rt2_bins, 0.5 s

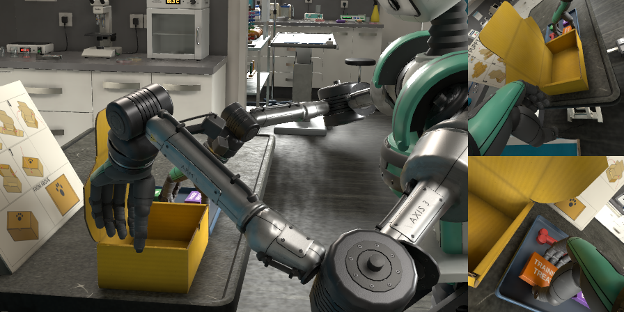R 495 -189 21, 0 1 -100, 100 -5 0, 47, tips 16 14 124, 21 75 125, 4 75 126, -13 75 122, -28 90 109. L 487 226 134, 0 1 -100, -48 88 1, 41, tips 15 -19 125, 21 -75 125, 4 -75 126, -12 -76 121, -28 -78 109. Base. Camera 238 1121 484, 12 -96 -25, -99 -13 2

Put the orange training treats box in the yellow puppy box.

0 123 152 186 129 128 136 170 128 128 128 128 127 128 128 128 128 128 127 128 128 128 128 128 128 128 128 128 128 145 128 128 128 128 128 128 128 128 128 128 128 128 128 128 128 128 128 128
